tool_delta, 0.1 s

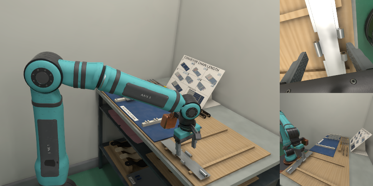R 253 631 836, 13 99 7, -85 15 -50, 78. Camera 705, 3 40 91, 100 -7 0

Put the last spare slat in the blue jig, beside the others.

R498499518500499500500
